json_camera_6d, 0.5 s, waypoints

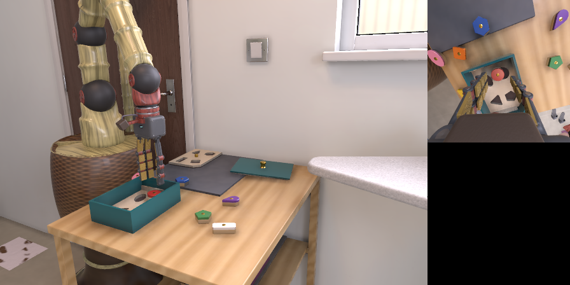R -177 96 972, 3 96 27, 70 17 -70, 58. Camera 436, -3 -96 -27
{"arm": {"position": [-0.177, 0.096, 0.972], "rotation": [0.717, -0.207, 0.665, 0.696, 0.171, -0.697], "gripper": 0.058}}

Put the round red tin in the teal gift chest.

{"arm": {"position": [-0.178, 0.096, 0.974], "rotation": [0.559, -0.237, 0.795, 0.829, 0.127, -0.545], "gripper": 0.058}}
